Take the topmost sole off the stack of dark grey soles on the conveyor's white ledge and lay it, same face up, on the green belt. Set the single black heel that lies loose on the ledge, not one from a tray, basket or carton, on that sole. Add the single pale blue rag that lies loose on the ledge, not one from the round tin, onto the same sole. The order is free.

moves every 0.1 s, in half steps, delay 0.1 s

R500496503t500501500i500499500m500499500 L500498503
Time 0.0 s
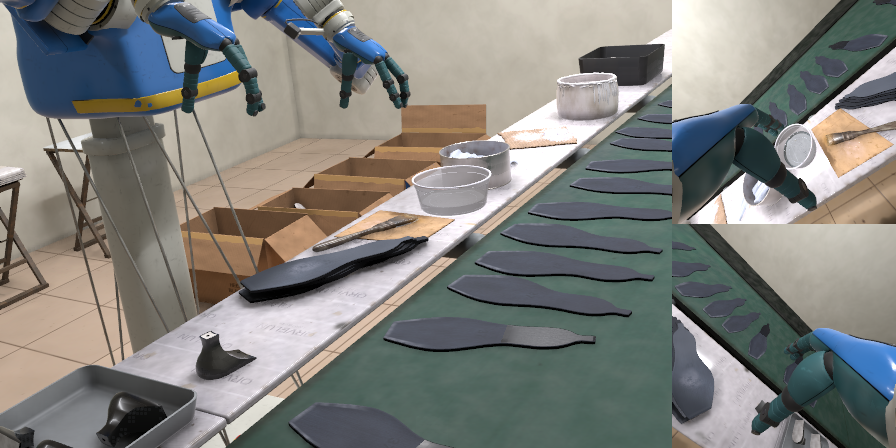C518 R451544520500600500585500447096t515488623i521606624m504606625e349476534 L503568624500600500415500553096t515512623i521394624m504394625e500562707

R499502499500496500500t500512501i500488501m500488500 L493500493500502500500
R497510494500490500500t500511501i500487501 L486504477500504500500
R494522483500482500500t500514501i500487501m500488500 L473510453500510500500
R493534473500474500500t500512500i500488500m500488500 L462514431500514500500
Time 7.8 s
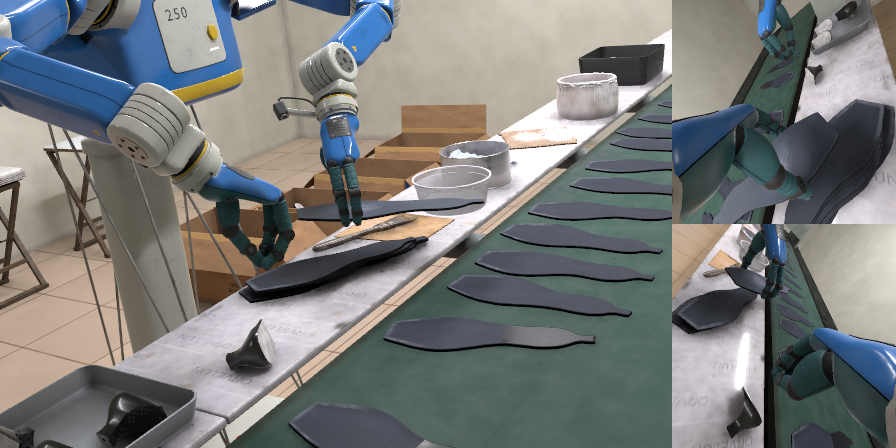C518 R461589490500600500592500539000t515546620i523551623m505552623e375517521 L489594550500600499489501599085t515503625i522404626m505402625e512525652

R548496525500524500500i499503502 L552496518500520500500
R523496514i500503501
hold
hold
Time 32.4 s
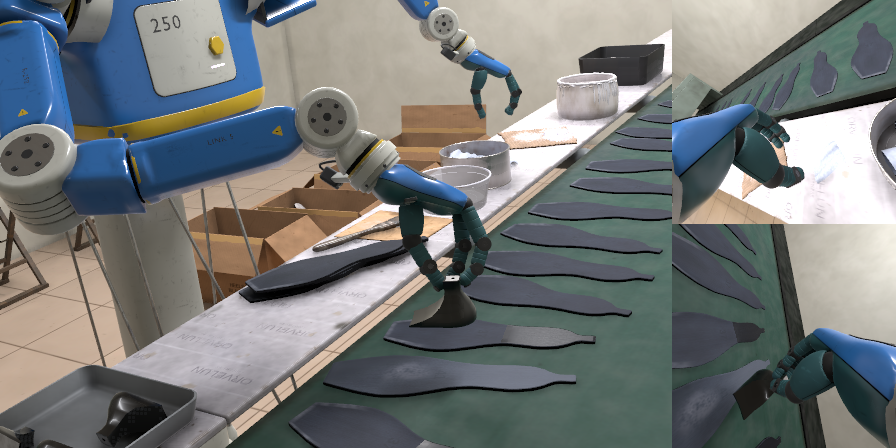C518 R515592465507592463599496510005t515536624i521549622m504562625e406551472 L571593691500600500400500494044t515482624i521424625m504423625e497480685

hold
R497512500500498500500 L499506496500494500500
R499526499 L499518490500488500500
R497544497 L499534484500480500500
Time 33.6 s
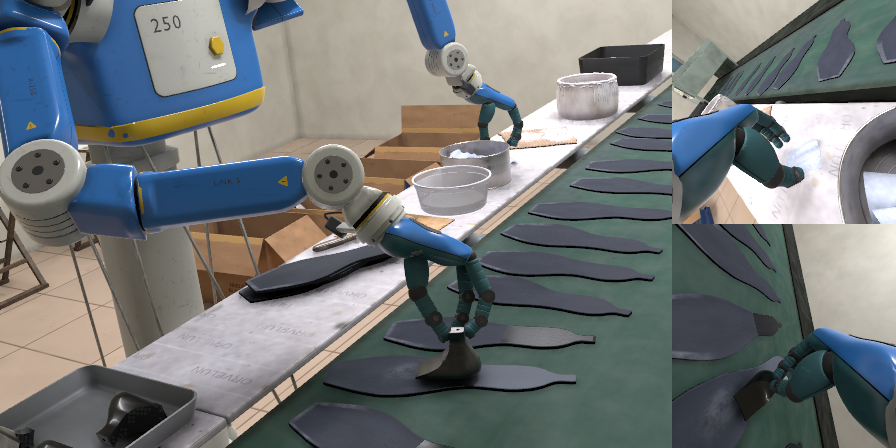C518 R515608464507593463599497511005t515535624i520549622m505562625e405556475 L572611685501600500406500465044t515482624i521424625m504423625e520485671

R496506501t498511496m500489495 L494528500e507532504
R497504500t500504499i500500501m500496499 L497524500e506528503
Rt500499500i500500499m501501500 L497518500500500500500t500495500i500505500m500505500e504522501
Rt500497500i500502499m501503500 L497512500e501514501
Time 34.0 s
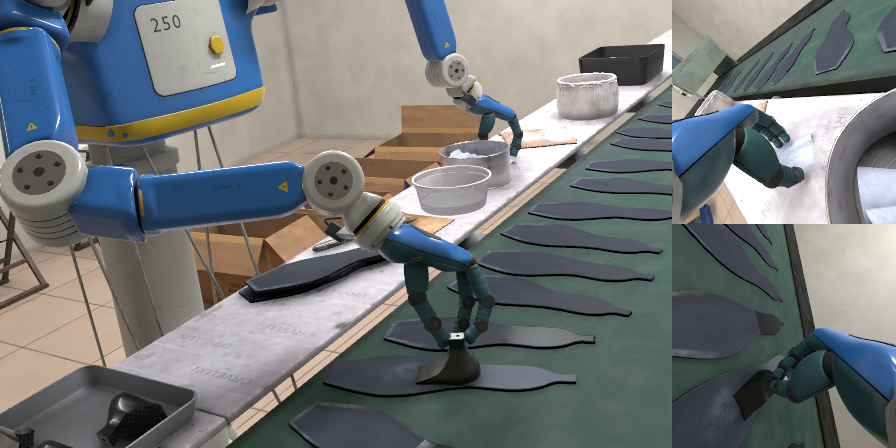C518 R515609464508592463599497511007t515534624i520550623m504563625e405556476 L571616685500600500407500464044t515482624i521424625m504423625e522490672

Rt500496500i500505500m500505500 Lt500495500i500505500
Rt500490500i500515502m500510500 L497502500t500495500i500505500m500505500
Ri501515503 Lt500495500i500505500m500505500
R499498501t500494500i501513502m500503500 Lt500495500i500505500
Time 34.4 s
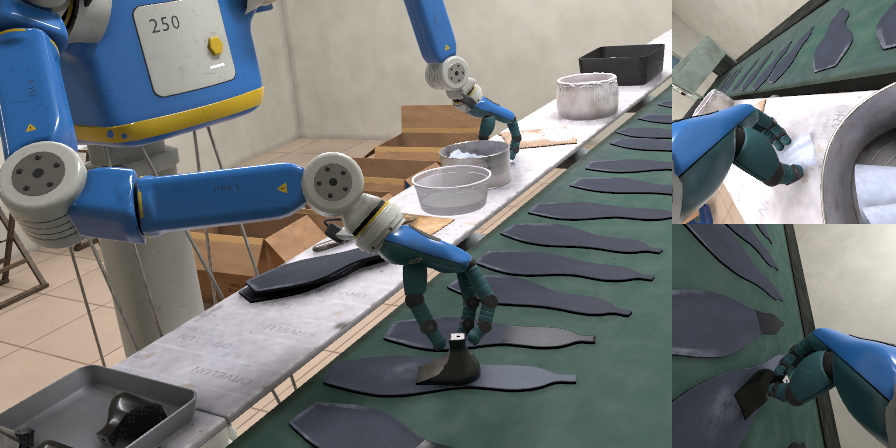C518 R515610464508593463599496511022t515527624i520559624m504570625e405557476 L571617685500600500407500464034t515479625i521430625m504430625e522492672

Rm500498500 Lt500494500i500505500m500505500
Ri500503500 Lt500493499i500505500m500505500
Ri500502500 Lt500493499i500505500
Lt500493499i500505500m500505500
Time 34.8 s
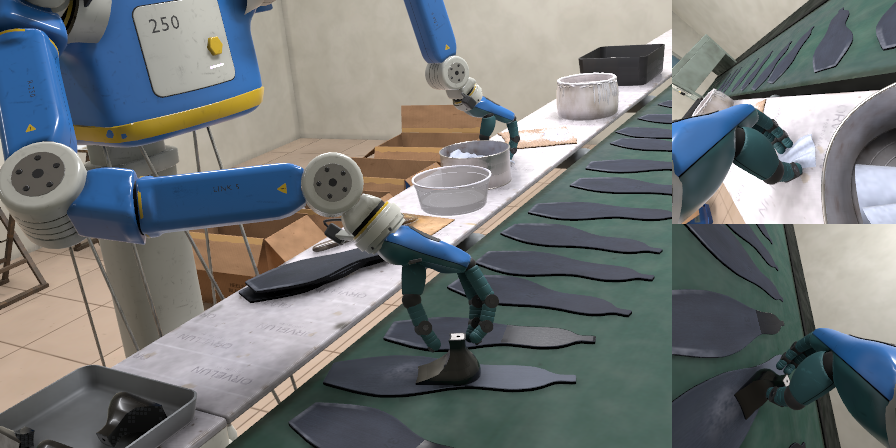C518 R515610464508593463599496511031t515524624i521568625m505570625e405557476 L571617685500600500407500464024t515476625i521437625m504436625e522492672

R501498501 Li500505500m500505500
Lt500496500i500505500
Lt500496500m500505500
R499496501 Lt500496500
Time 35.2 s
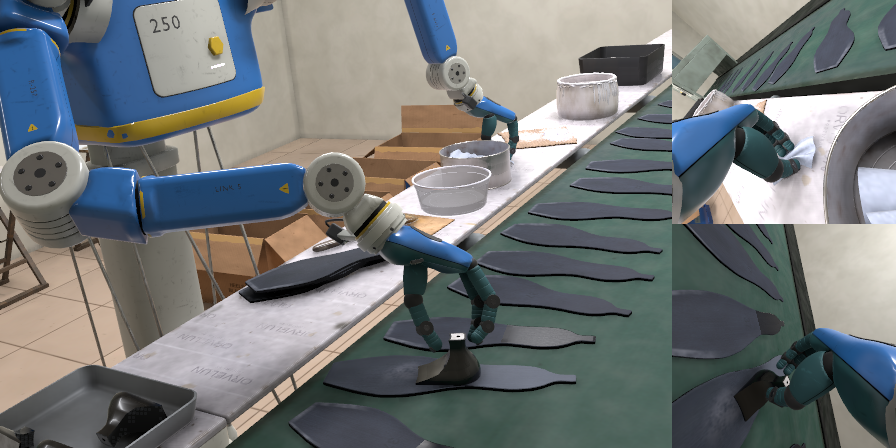C518 R515610464507593463599497511031t515523624i521569625m505570625e406557476 L572617685501600500407501464014t515470624i521442626m504441625e522492672

Lt500495500
Lt500495500i500501500
Lt500495500
Rt500499500i500502500m500501500 Lt500494500i500506500m500505500
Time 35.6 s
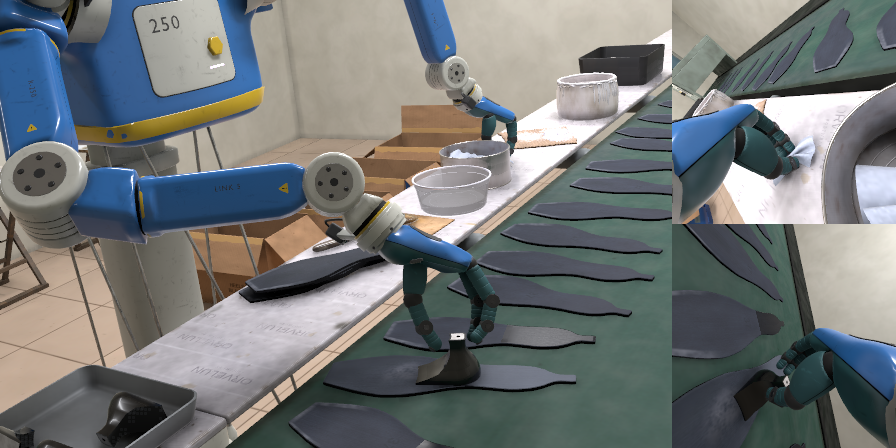C518 R515610464508593463599496511031t515523624i521569625m505570625e406557476 L571617685500600500407500464008t515467625i521444626m504444625e522492672

Lt500493500
Lt500493499i500507499m500505500
Lt500492499i500507498m500505500
Lt500491499m500505500
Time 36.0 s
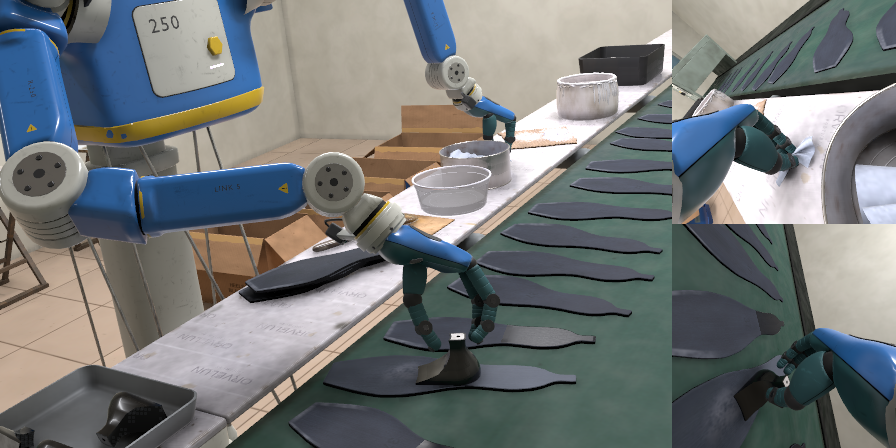C518 R515610464508593463599496511033t515523624i521571625m505571625e406557476 L571617685500600500407500464001t515464625i521448626m504448626e522492672

Lt500493499i500503499m500501499
Lt501482494i498511496m500505497
Lt503469487i497519492m501509495
Lt504461480i496525487m501513493
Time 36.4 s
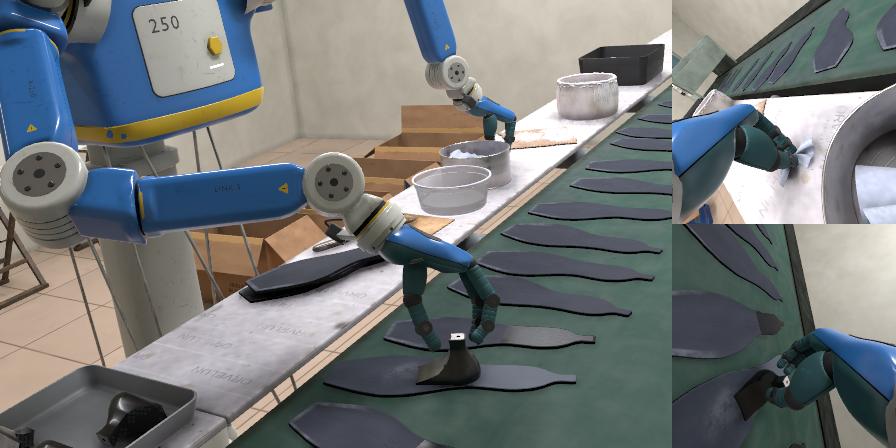C518 R515610464508593463599496511033t515523624i521571625m505571625e406557476 L571617685500600500407500464000t515463626i521449626m504450625e522492672

hold
R499490501 L497498500
R499478501 L497484500
R500462500 L497470500
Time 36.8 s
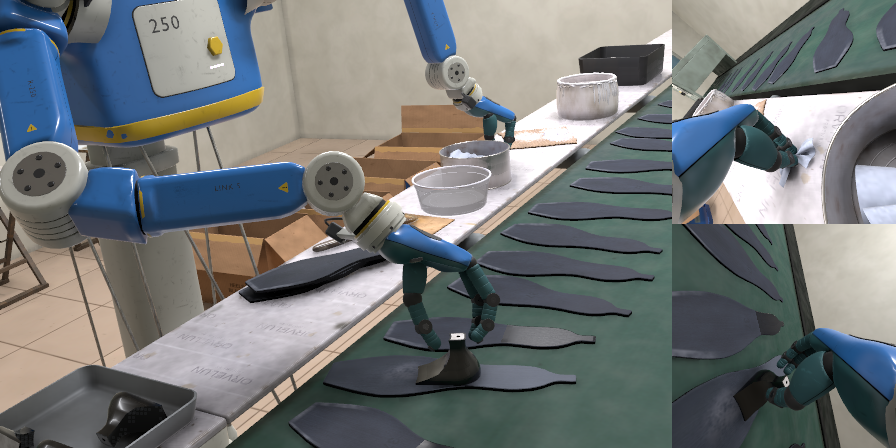C518 R515609464508593463599496511033t515523624i521571625m505571625e406557476 L571617685500600500407500464000t515462626i522450625m506451625e522492672

R497450497 L499456501
R496440499 L496444499
R496432499 L497430500
R497434500 L496422499
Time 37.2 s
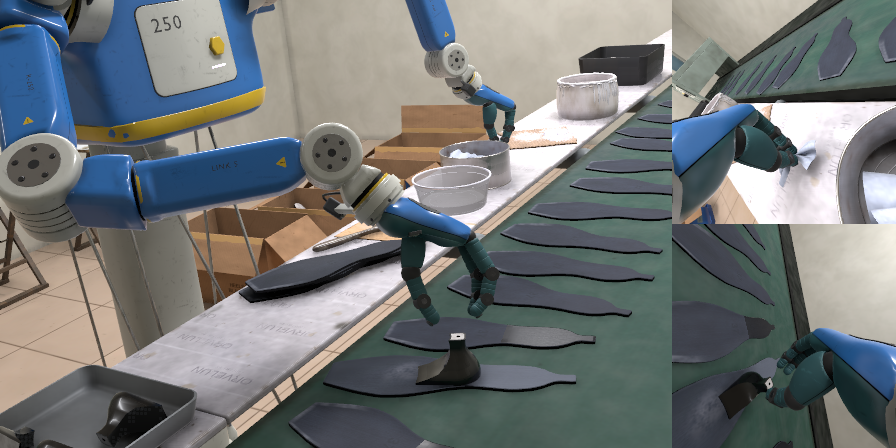C518 R516600464508592463599496512033t515523624i521571625m505571625e405554474 L571609685500600500407500464000t515462626i522450625m506451625e519485672

R496446499 L497420500
R496464501 L497430500
R497482500 L497444500
L497464500
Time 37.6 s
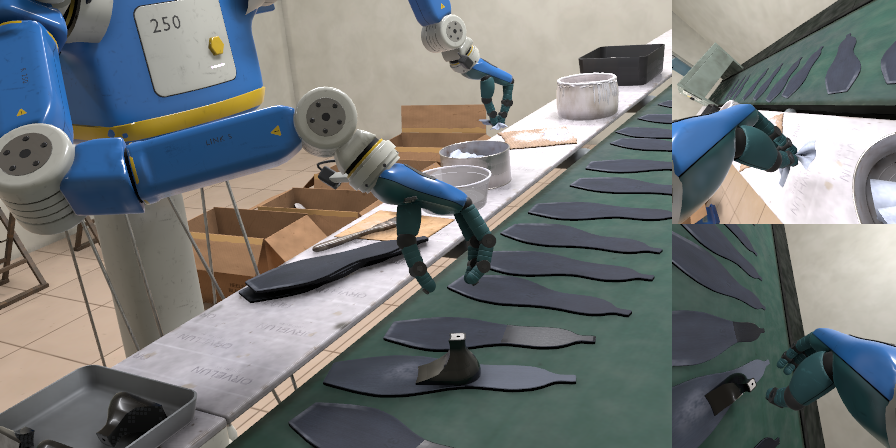C518 R515591464508592463599497511033t515523624i521571625m505571625e405551471 L571595685501600500407501464000t515462626i522450625m506451625e514474672

hold
hold
hold
hold
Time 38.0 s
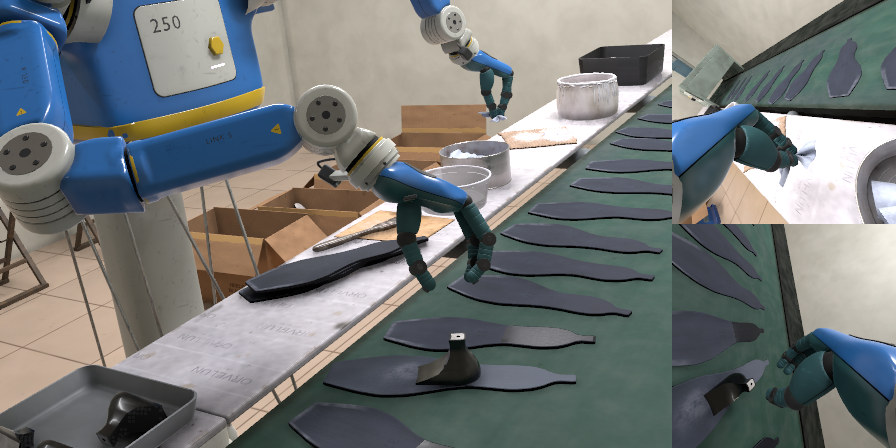C518 R515591464507593463599497511033t515523624i521571625m505571625e405550471 L571593685500600500407500464000t515462626i522450625m506451625e512470672

hold
hold
R496496499
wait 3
R477496494t501494500i500506500m500506500 L490496484500504500500
R456492490t501482500i500517500m500518500 L483496463500508500500
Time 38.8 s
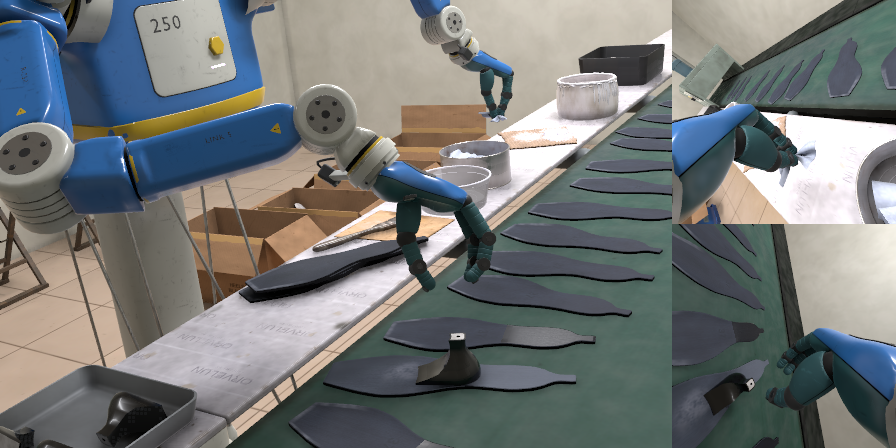C518 R515591464508593463599497511033t515523624i521571625m505571625e405550471 L571593685500600500407500464000t515462626i522450625m506451625e512471672

R428488482t500471500i500528500m500527500 L473494434500516500500
R412484477t500470499i500526500m500525501 L463492412500522500500
R400484473t500480498m500520499 L458492395500526500500
R398484472i500508498 L455494387500528500500
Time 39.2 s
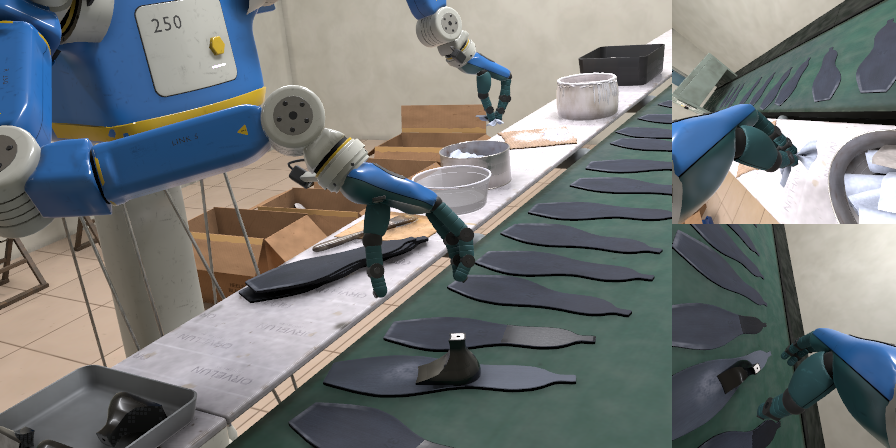C518 R505589461508592463599496511085t515497625i521598626m504596626e394550469 L567593675500600500404500473000t515462626i522450625m506451625e511468671

R395484472i500503499 L456496383500528500500
R397484473 L456496383500528500500
R397484473 L456496383500528500500
R400484473 L455494381497530500500
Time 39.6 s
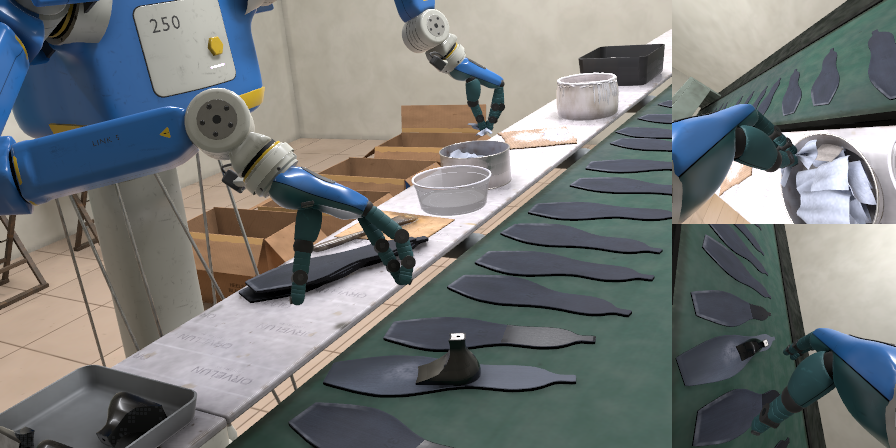C518 R485587456508592463599496511096t515488623i521604625m504606625e375545467 L559592653500600501400500490000t515462626i522450625m506452625e511467671

R400484473 L455494381497530500500
R404484475 L456494383500528500500
R421486480 L456496383500528500500
R442490484 L456496383500528500500
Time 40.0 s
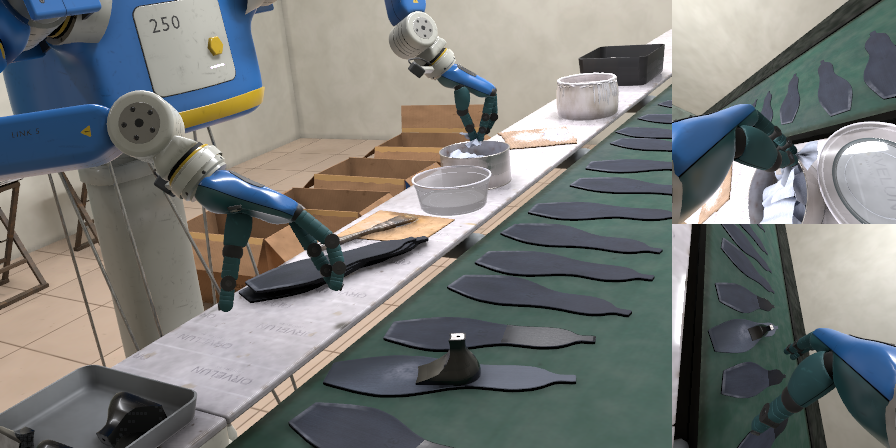C518 R467584451508592463599496511096t515488623i521605624m504606625e357535467 L551591631500600500400500509000t515462626i522450625m506452625e514470671

R469494492 L456498383499530501500
L458498387499528501500
L466498409499522501500
L475498432499516499500
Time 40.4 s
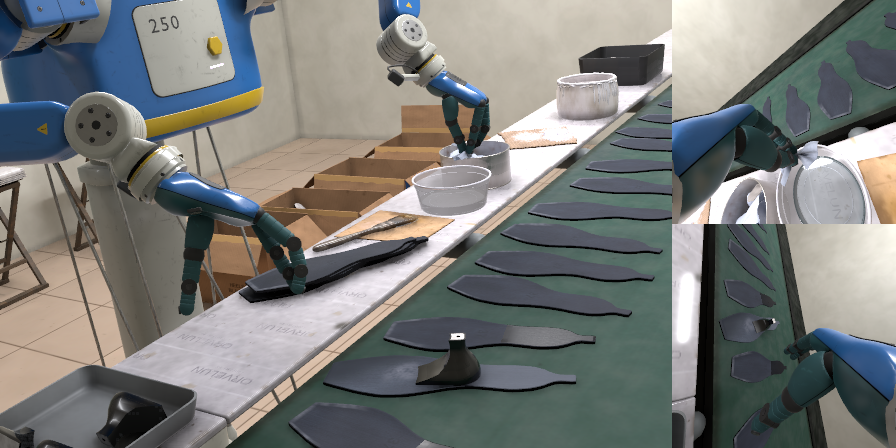C518 R459583449508592463599496512096t515488623i521605624m504606625e350529469 L543591609500600500404500527000t515462626i522450625m506452625e519480670

L482498451499514499500e511548503
L480498455500512500500e506556511
L479498453500512500500e499574518
L472498429499516499500e499614521
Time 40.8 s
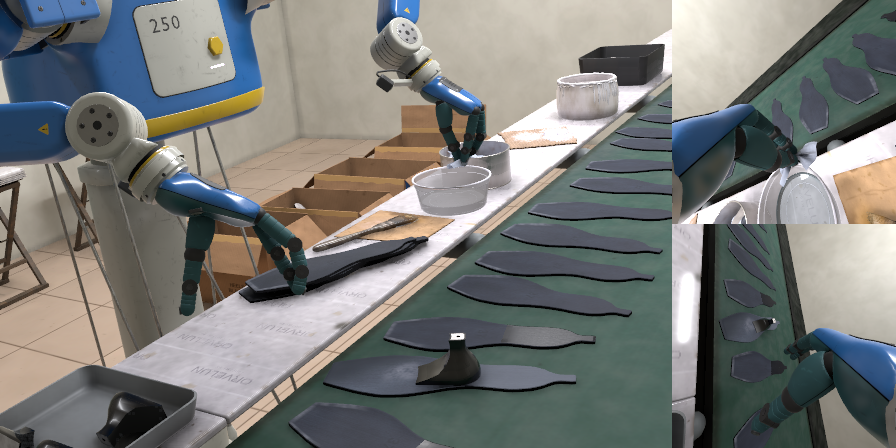C518 R459583449508593463599496511096t515488623i521605624m504606625e350529469 L539591598500600501407500537000t515462626i522450625m506452625e523489670

L467498405499524499500e497654511
L459500388500528500500e507666484
L458500381500528500500
L456502380500528500500
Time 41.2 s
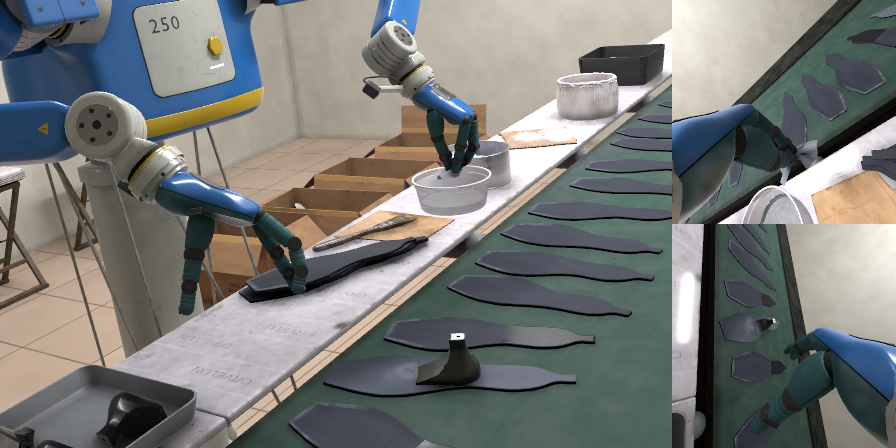C518 R459583449508593463599496511096t515488623i521605624m504606625e350529469 L533592582500600500413500549000t515462626i522450625m506452625e523514672

L456502380500530500500
L455502381500530500500
L455502384499530499500
L455504384497528500500e520566393
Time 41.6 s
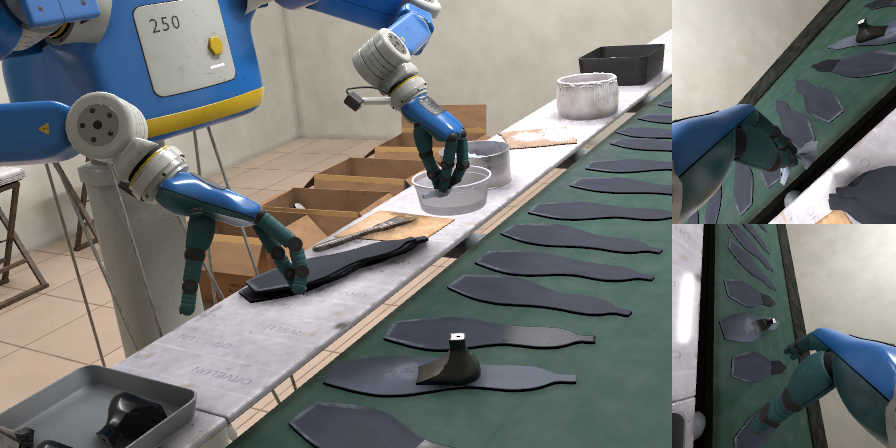C518 R459583449507593463599497511096t515488623i521605624m504606625e350529469 L525593559500600501423500564000t515462626i522450625m506452625e527537656

L456504385499528501500
L456506383500530500500
L456506385500530500500
L456506385500528500500
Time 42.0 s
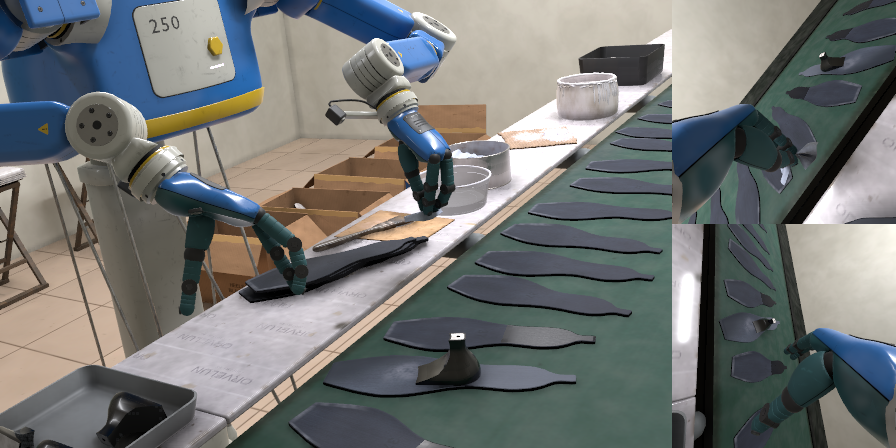C518 R459583449508593463599497511096t515488623i521605624m504606625e350529469 L517594537500600501437500577000t515462626i522451625m506452625e530549635

L456506385499528501500
L456506385497528500500e496510391
L458508384497530500500
L456508385499530501500
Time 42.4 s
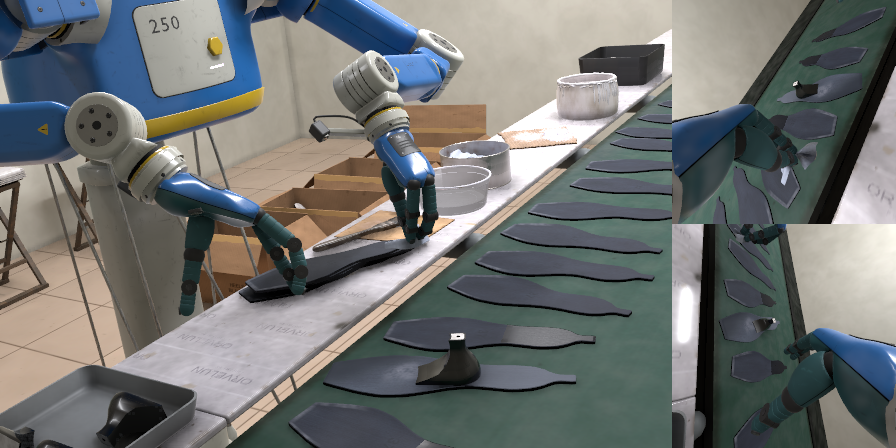C518 R459583449508593463599496511096t515488623i521605624m504606625e350529469 L509596515500600501452499588000t515462626i522451625m506452625e530553614

L458508387499528501500
L458506387497528500500
L459506385499528499500
L458508387500528500500
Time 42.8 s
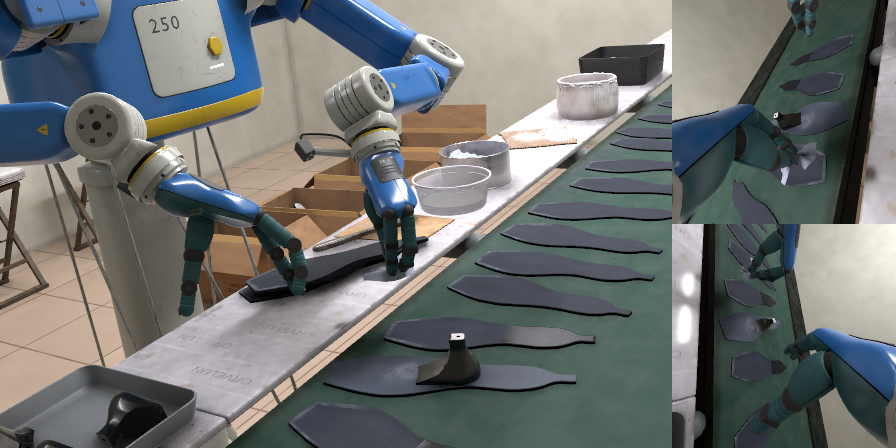C518 R459583449508593463599496511096t515488623i521605624m504606625e350529469 L501598493500600501469499595000t515462625i522451625m506452625e526553593

L460510393499526501500e463476401
L467522414499522501500
L479538436497516500500
L489554469497510500500
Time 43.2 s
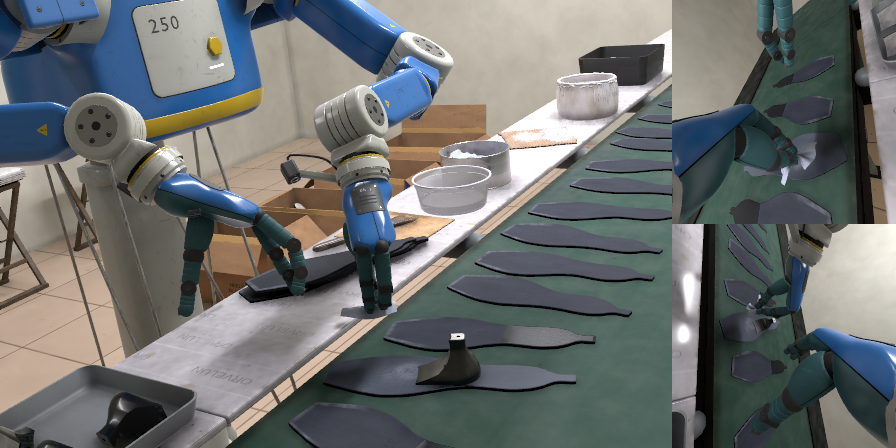C518 R459583449508593463599496511096t515488623i521605624m504606625e350529469 L493601472500600501486499599000t515462625i522451625m506452625e519549574

L497562489
L501556501e484510496
L503546506e492504494
L501530504
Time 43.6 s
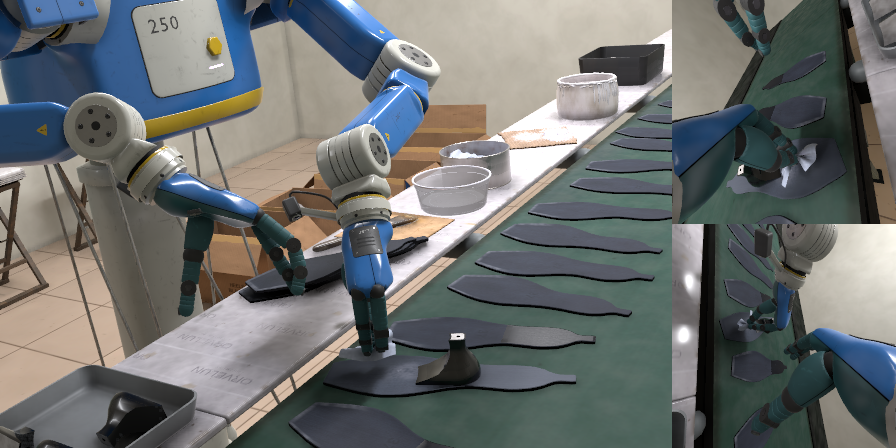C518 R459583449508593463599496511096t515488623i521605624m504606625e350529469 L492612467501600501491500600000t515462625i522451625m506452625e514551571

L500524503t504463481i496523488
L499514501t503472487i497515493m499504496
Lt501495496i499496499m498490500
Lt500512499i500482500m499480500
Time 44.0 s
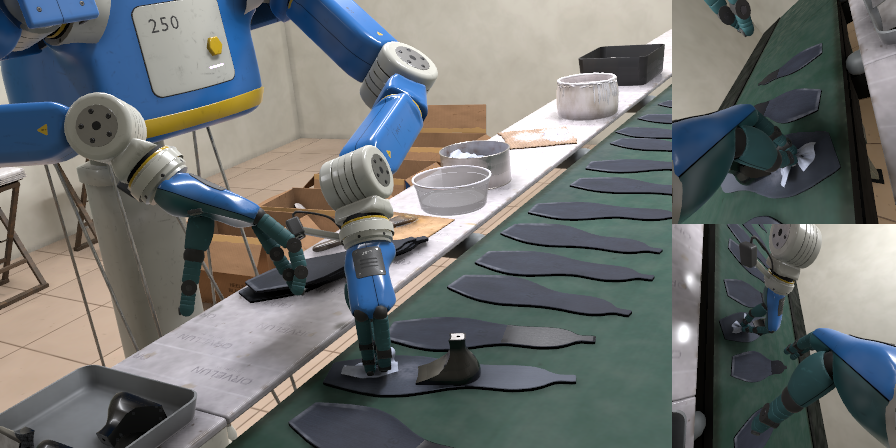C518 R459583449508593463599496511096t515488623i521605624m504606625e350529469 L492617467500600500491500600000t515462625i522450625m505451625e513552570

Lt500517499i499481500m500481500
Lt501519500i499480499m500485500
Lt500509500i499486499m500494500
L500498503i499490499m500498501
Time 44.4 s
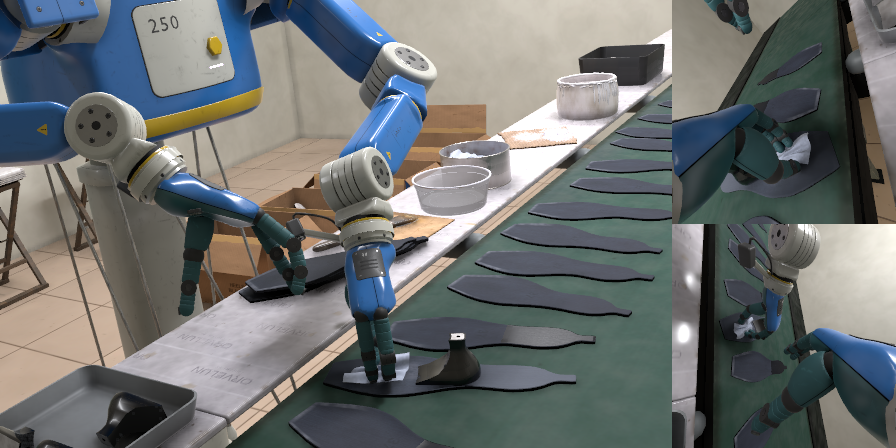C518 R459583449508593463599496511096t515488623i521605624m504606625e350529469 L492617467501600500491500600028t515475624i521432625m504431625e513552570

Li500499501
Li500504501
R501496504 L501498504t500499500
L503498506
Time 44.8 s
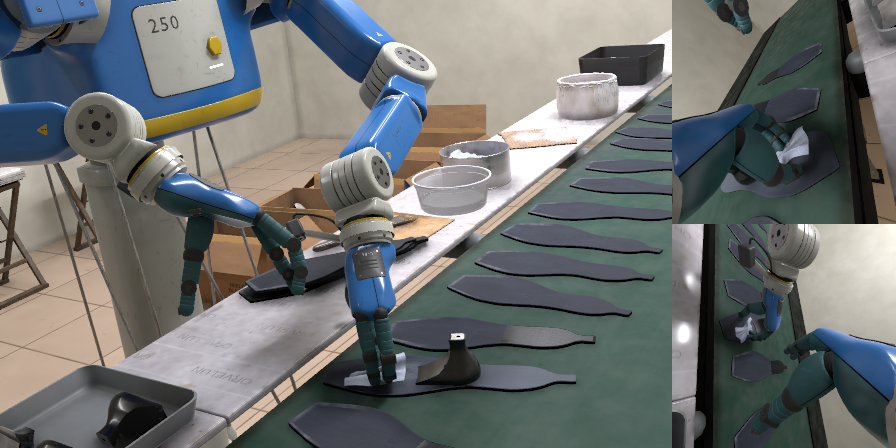C518 R459583449508593463599496511096t515488623i521605624m504606625e350529469 L492618467501600500491500600035t515478624i521426625m504430625e513552570

Li501502500
hold
hold
hold
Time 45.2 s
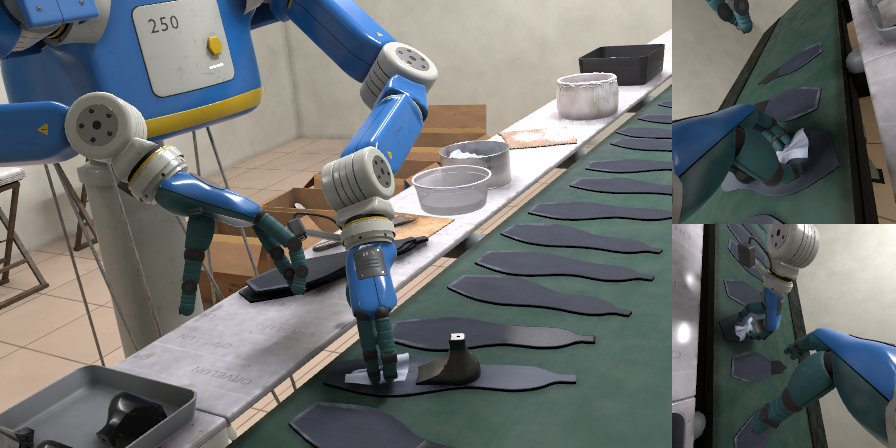C518 R459583449508593463599496511096t515488623i521605624m504606625e350529469 L492618468501600500491500600033t515477624i521429625m504430625e513552571

Lt500502500i500498500m500498500
Lm500497500
L500494503
L500480503
L499462501
L499442501
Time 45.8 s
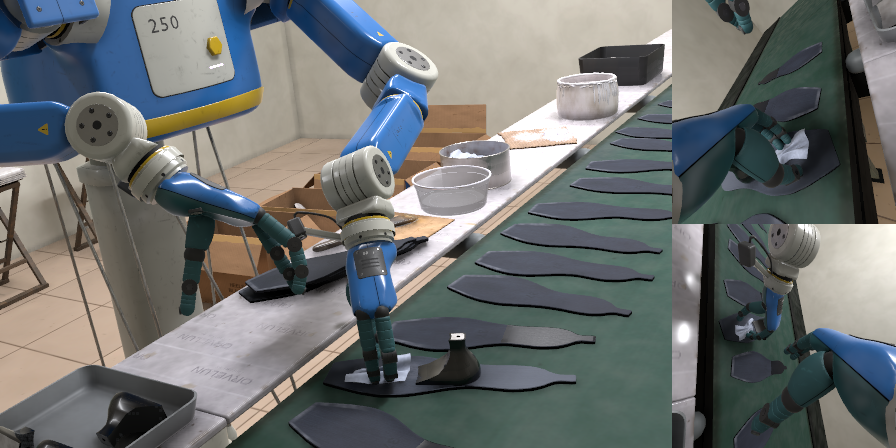C518 R459583449508593463599496511096t515488623i521605624m504606625e350529469 L492617468501600500491500600036t515479624i522428625m504427625e513552571

L499428504t500508500i500492500m500493500
L499416516t500519500i500480500m500481500
L494412531t501527501i500470500m500473501
L487420558t501524500m500475500
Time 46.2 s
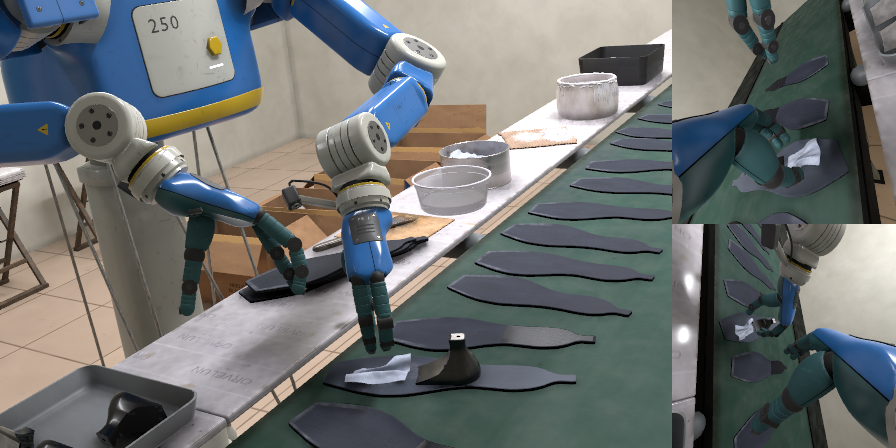C518 R459583449508593463599496511096t515488623i521605624m504606625e350529469 L492605468501600500491500600051t515486624i522420626m504420625e517548572

L483434582t500517498m500483499e544488549
L482444598i500496499m500492499
L482448598
L482454589i500497499
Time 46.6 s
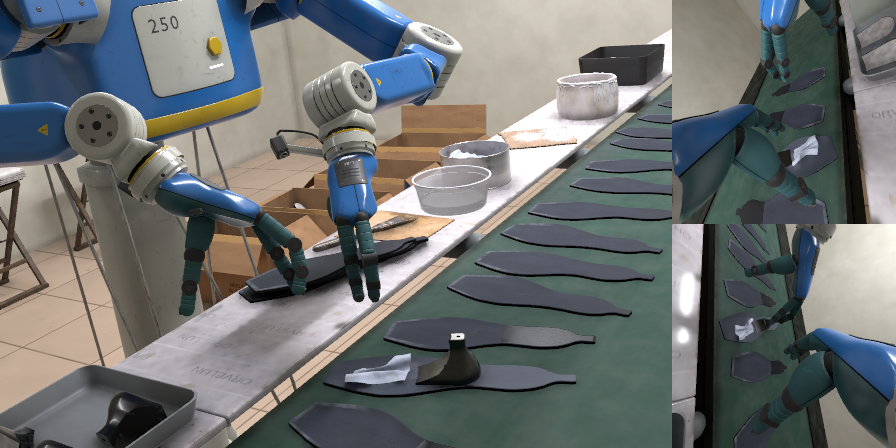C518 R459583449508593463599496511096t515488623i521605624m504606625e350529469 L489592481501600499491501600096t515511624i522398625m504394625e526546581

L484460578
R500498503 L489470559
L492478542
hold
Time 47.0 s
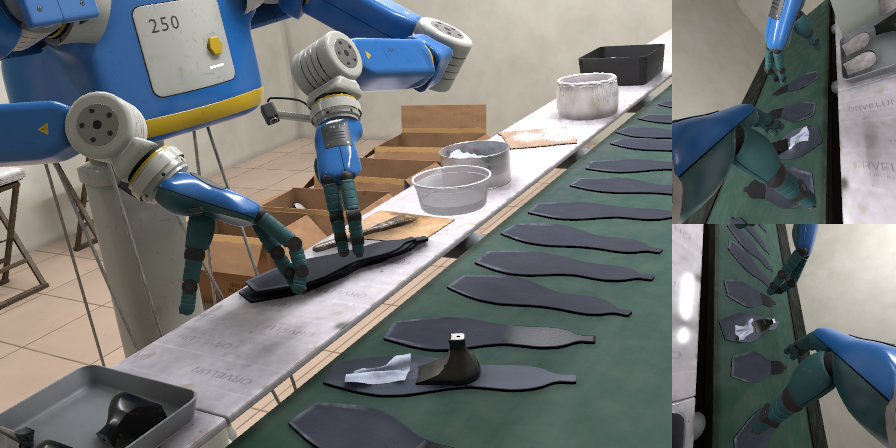C518 R459583449508593463599496511096t515488623i521605624m504606625e350529469 L486584496501600499491501600096t515512623i522395624m504394625e530546590

L499494510
hold
hold
R500496503
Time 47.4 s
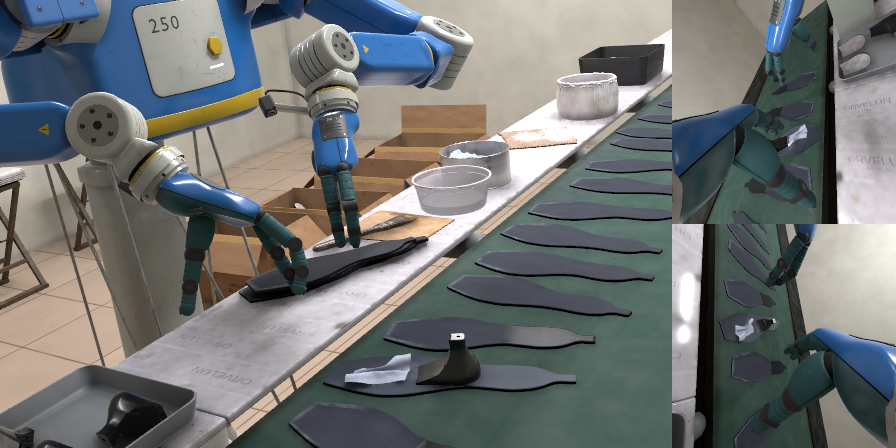C518 R459583449508593463599496511096t515488623i521605624m504606625e350529469 L486583498501600500491500600096t515512623i522395624m504394625e531546592

hold
hold
hold
hold
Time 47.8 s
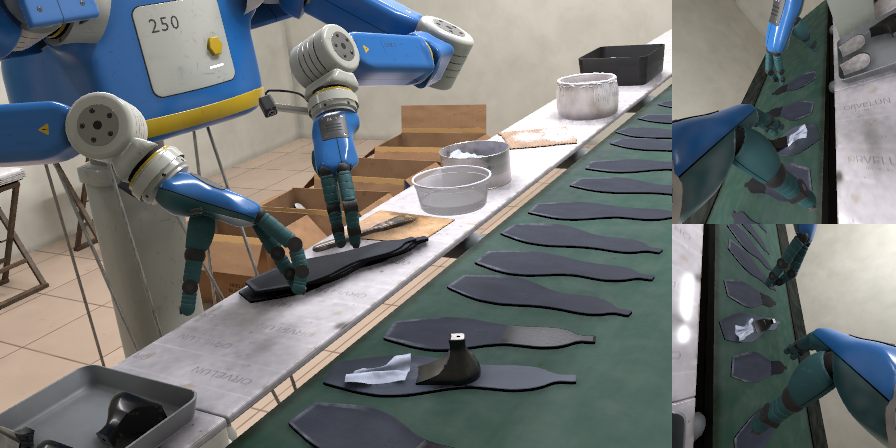C518 R460583449508593463599496511096t515488623i521605624m504606625e350529469 L486583498501600500491500600096t515512623i522395624m504394625e531546591

hold
hold
hold
hold
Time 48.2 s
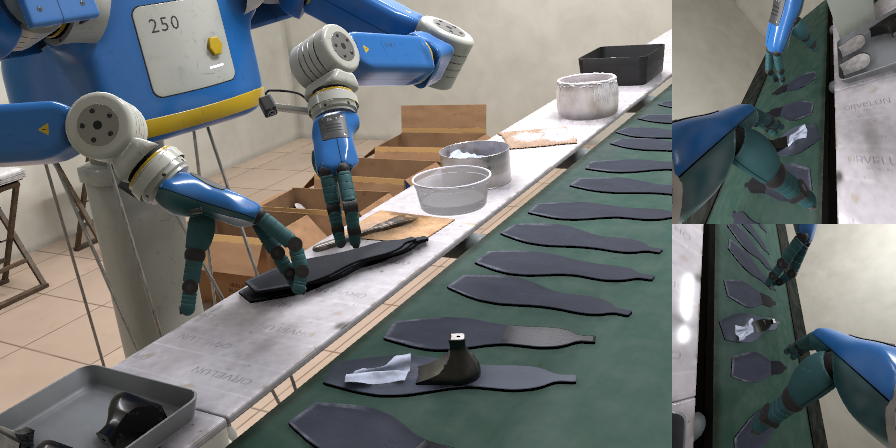C518 R460583449508593463599496511096t515488623i521605624m504606625e350529469 L486583498501600500491500600096t515512623i522395624m504394625e531546591

done
